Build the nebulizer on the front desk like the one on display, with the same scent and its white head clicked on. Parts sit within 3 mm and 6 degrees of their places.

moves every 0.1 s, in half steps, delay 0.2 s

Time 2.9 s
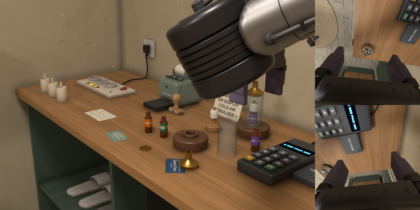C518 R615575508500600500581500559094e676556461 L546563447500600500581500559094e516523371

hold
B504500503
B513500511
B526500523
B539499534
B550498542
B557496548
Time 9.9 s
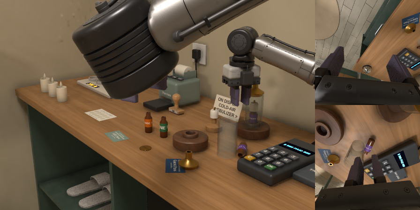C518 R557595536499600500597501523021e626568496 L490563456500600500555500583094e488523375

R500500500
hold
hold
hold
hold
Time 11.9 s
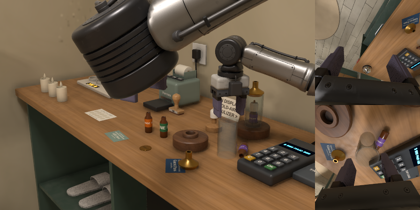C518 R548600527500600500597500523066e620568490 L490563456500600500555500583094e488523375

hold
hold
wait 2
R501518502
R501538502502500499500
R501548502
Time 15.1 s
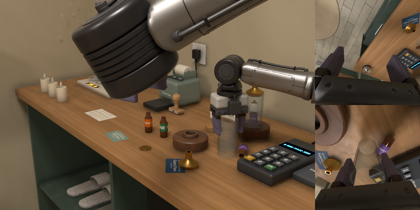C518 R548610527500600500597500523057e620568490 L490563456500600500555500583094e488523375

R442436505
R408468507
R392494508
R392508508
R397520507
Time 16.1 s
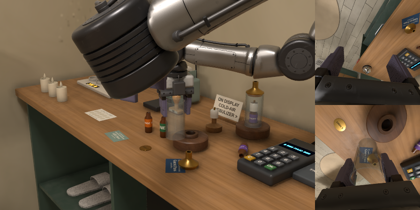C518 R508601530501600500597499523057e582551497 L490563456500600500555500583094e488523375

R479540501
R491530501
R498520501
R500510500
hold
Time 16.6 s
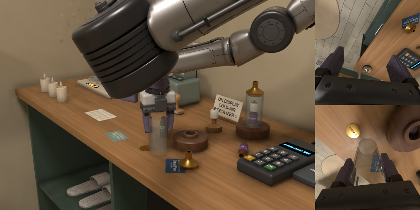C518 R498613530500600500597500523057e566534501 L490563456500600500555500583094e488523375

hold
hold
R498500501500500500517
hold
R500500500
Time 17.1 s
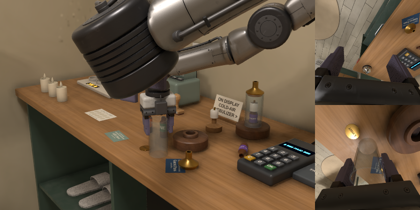C518 R498614530500600500597500523057e566534501 L490563456500600500555500583094e488523375

hold
hold
hold
R500494500
R500472500
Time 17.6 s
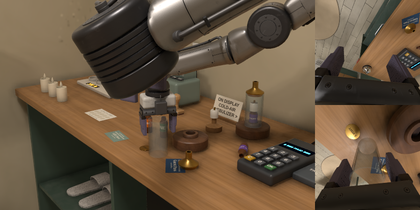C518 R498614530500600500597500523074e566534501 L490563456500600500555500583094e488523375

R500448500500500500466
R508428498502502499500
R524428497504506500500
R558458495508514498500
R586492491514522496500e582572477
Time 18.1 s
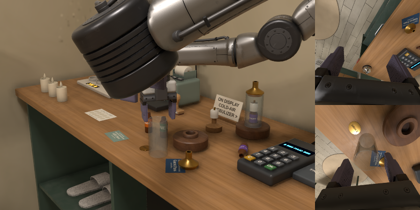C518 R498601530500600501598500522064e572541499 L490563456500600500555500583094e488523375

R596514488516524495500
R594522489517524497500
R592526490517524497500
R592530490515524498500
R591532488516524499500
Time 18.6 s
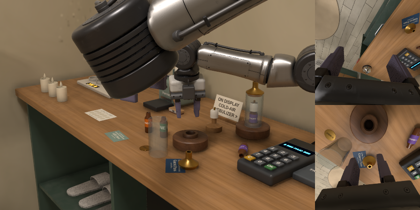C518 R524601527505599515600496499040e597561490 L490563456500600500555500583094e488523375

R590534489516522499500
R588538490516522499500
R584542491516522499500
R576544490514518501500e570514473
R563544492513514502500e560510479
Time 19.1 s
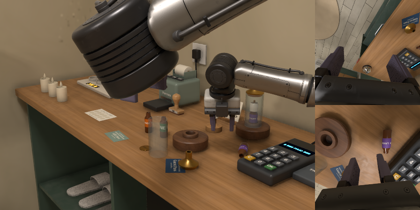C518 R548611525509595529597497477040e619570480 L490563456500600500555500583094e488523375

R542536495508510502500
R520526497503506501500
R507516500
hold
R502504499
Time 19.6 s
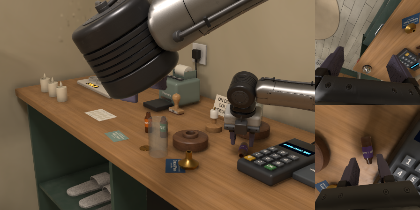C518 R558620523511593534595500469040e628571477 L490563456500600500555500583094e488523375

hold
hold
R500518504
R502536511502502499496
R502536511
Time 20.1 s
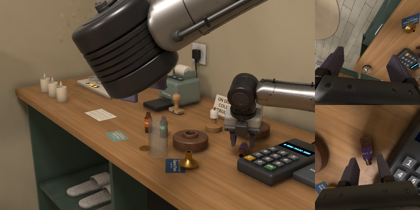C518 R558622524511594534595500469040e628571477 L490563456500600500555500583094e488523375

R500528504
R500518500
R500510500
hold
hold
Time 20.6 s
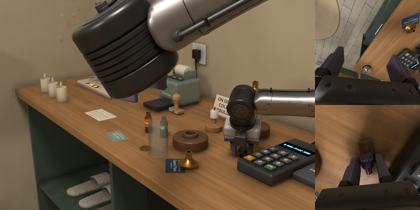C518 R559629525512593534595500468036e627571477 L490563456500600500555500583094e488523375

R500500500500500500484
hold
hold
hold
hold
hold
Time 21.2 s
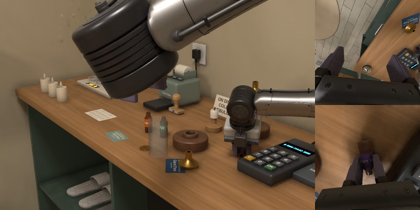C518 R559629525512593534595500468023e627571477 L490563456500600500555500583094e488523375

R500500500500500500496
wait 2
R498474501499502503500
R497450502500504504500
R490450506502510515500
R483464511505516523500
R480474513505520527500e504500491
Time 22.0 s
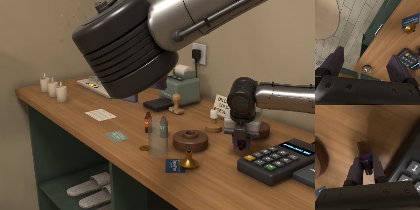C518 R558621526508594534593505465023e628571476 L490563456500600500555500583094e488523375

R479480511503520528500e504500491
R479484511502520529500
R479486511500520531500
R479486511500520531500
R479488511499520529500
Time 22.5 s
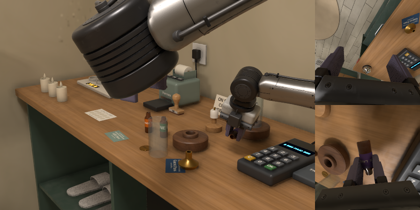C518 R552616529489592537580530448023e628571472 L490563456500600500555500583094e488523375

R479490511497518530500
R479490511497518530500
R480490513497518530500
R479490511495518529500
R479490511493518530500
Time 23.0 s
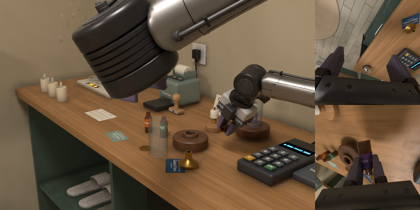C518 R546613532472588538560547436023e627571469 L490563456500600500555500583094e488523375

R479490511493518530500
R480492510490518530500e494500494
R479492511490516530500
R479490511490516530500
R480490510487516529500
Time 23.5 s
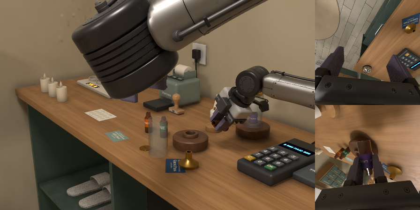C518 R541610535454581538533555423023e625571466 L490563456500600500555500583094e488523375

R480492510487514529500
R480494513487514529500
R479494511486514530500
R479492511486512530500
R480492510485512528500
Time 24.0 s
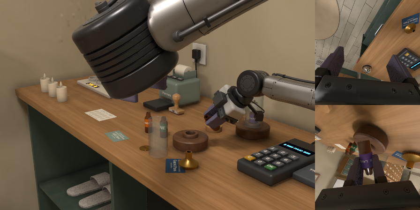C518 R534608538437569536504549413023e622570465 L490563456500600500555500583094e488523375

R480492510483512529500
R479494508483510529500e502502518
R480496510482508528500
R481494512482508528500
R480494510480508529500
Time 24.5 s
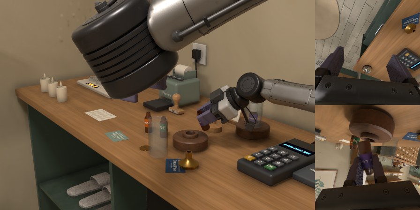C518 R529607540425556534485535408023e621570467 L490563456500600500555500583094e488523375

R479496508479506527500
R480498510479506527500
R482500509479504527500
R485502509481504523500
R490504506486502516500
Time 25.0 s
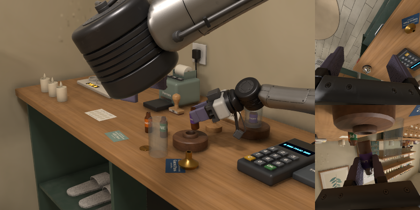C518 R523606543414541529473510404023e621570473 L490563456500600500555500583094e488523375

R495504503
R500504500498500501500
hold
hold
hold
R500508500
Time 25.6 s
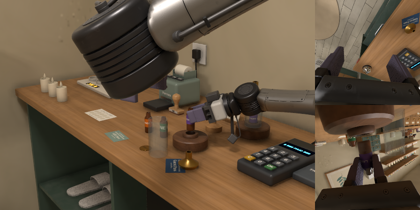C518 R522607544410535527471500404023e622570478 L490563456500600500555500583094e488523375

R500516500501500502500
R500522500
R500526500
R500526500
R500520500
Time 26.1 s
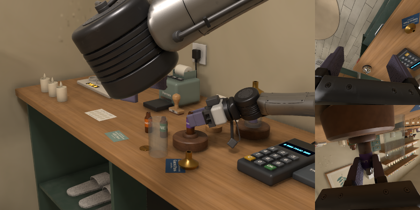C518 R522610544410534527471500404023e622570480 L490563456500600500555500583094e488523375

R500514500
R500508500
hold
hold
R500502500500500500519
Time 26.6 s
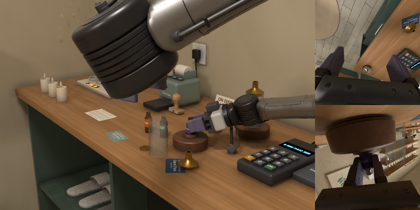C518 R522614544410534527471500404023e622570482 L490563456500600500555500583094e488523375

R503498498500500500524
R516486495e522502494
R524470493
R521462499503498493500
R510460508508494486500
R506466517512492478500
R511478521516490473500
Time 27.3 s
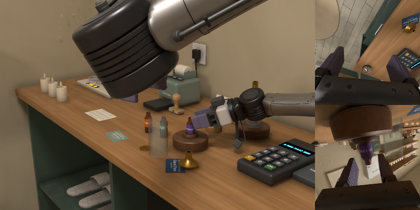C518 R526609543411536527471501404047e626571479 L490563456500600500555500583094e488523375

R511486521518488472500
R512490523515486472500
R512492523515486472500
R512496523515484472500
R513498520514484473500
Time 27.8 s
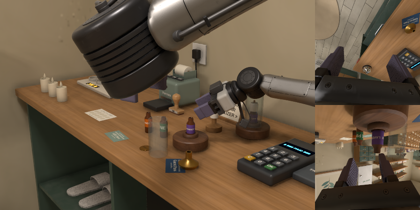C518 R529603549420555524486522404047e625570483 L490563456500600500555500583094e488523375

R511496521514482473500
R512498519514482473500
R513500520512482474500
R511500521510480475500
R511500521509478473500
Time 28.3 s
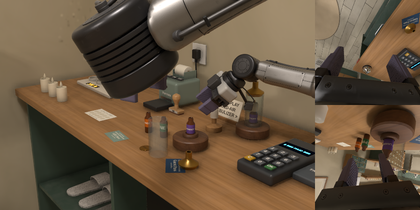C518 R532602554431570521507535407047e625569491 L490563456500600500555500583094e488523375

R513500520509478473500e502484553
R513502520509478473500
R514502522508478474500
R513504520506476475500
R513504520506476475500
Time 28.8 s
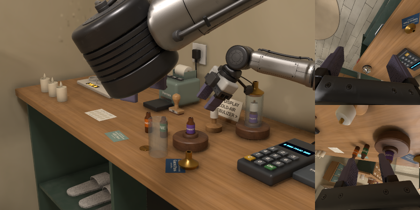C518 R535602561449584516537539416047e625564507 L490563456500600500555500583094e488523375

R513504520506476475500
R513504520504476476500
R513504520501474476500
R513506520501474476500
R513506520500474477500
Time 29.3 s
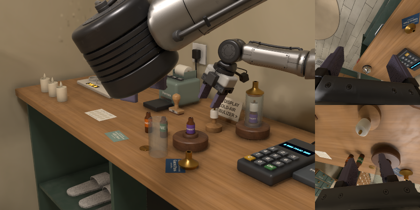C518 R539604566467594510564531429047e622558518 L490563456500600500555500583094e488523375

R514508519500474477500
R513508520498474478500
R513510520498474478500
R513510520496474479500
R513514518496476482500
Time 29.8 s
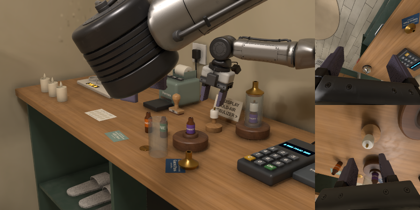C518 R542606572486599504584514448047e616551526 L490563456500600500555500583094e488523375

R509516515497480483500
R505514509498488489500
R501508502
hold
hold
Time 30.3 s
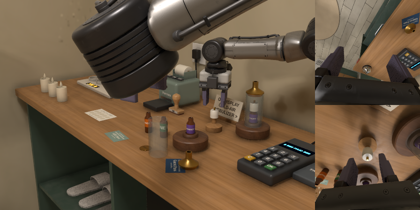C518 R545609576500600500593500463047e610547529 L490563456500600500555500583094e488523375

hold
R500524500
R501548502500500500490
R500548500
R498536501
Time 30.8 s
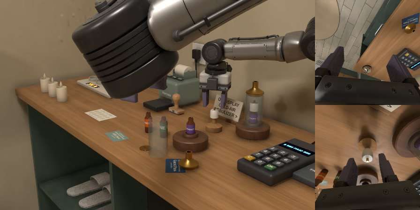C518 R545611576500600500593500463047e609547529 L490563456500600500555500583094e488523375

R498524501
R500514500
hold
hold
R500500500500500500463
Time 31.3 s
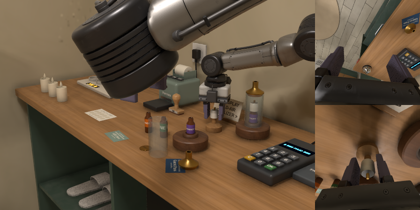C518 R545621576500600500593500463037e604546528 L490563456500600500555500583094e488523375

hold
hold
hold
hold
hold
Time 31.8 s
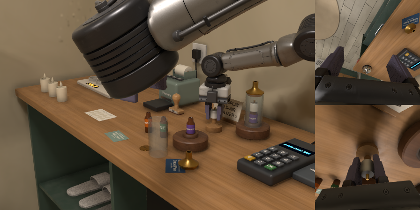C518 R545621576500600500593500463026e604546527 L490563456500600500555500583094e488523375

R500478500
R500452500
R501426502
R498414497e534498517
R483422476e520500509
R465438451
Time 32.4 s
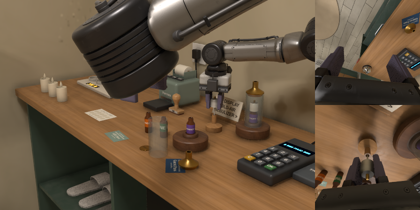C518 R545606576500600501593500463026e611547530 L490563456500600500555500583094e488523375

R452456433
R448470427
R446478423
R444484421
R448492427
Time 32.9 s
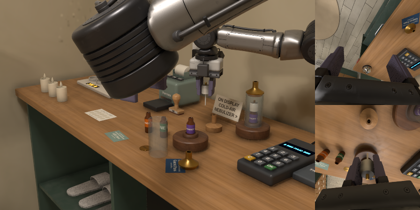C518 R534595561500600500593500463026e609549526 L490563456500600500555500583094e488523375

R455500438
R469508458
R484514477
R495512491
R499508498
